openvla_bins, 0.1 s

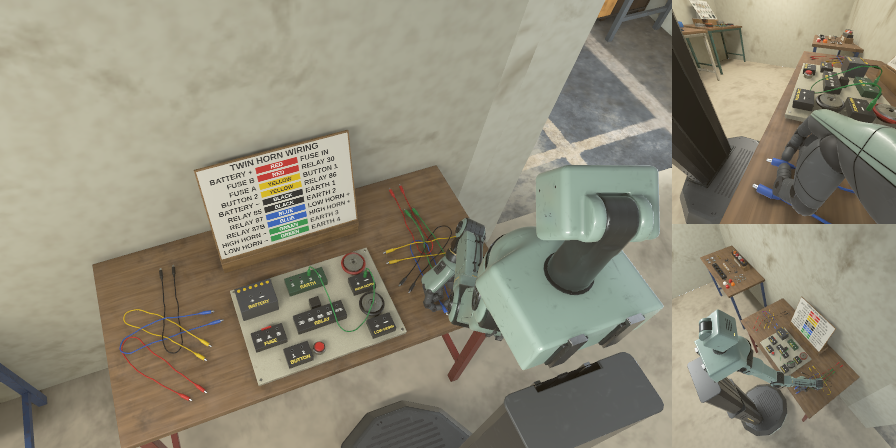R 333 262 1705, 21 85 49, -95 29 -10, 0, tips 22 44 128, 25 68 130, 8 53 80, -14 50 72. Base. Camera 1574, 3 -56 -83

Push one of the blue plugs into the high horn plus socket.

128 131 132 128 128 128 0 128 128 128 128 128 128 128 128 128 128 128 128 128 128 128
